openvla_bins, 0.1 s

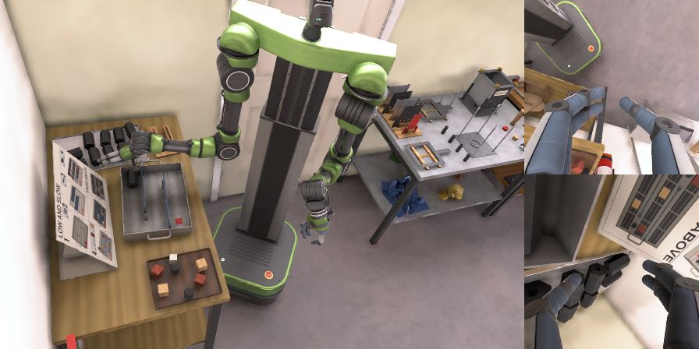R -646 -53 1756, -88 35 33, -32 9 -94, 86, tips 0 -52 145, 12 51 147, -12 51 147. L 185 245 1589, -16 64 75, 55 69 -47, 21, tips 0 20 146, 12 -18 146, -12 -19 147. Base. Camera 1484, 16 -64 -76

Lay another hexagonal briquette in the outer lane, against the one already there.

122 123 132 110 145 149 175 128 128 128 128 128 128 128 128 128 128 128 128 128 128 128 42 128 128 128 128 128 128 128 128 128 128 128 128
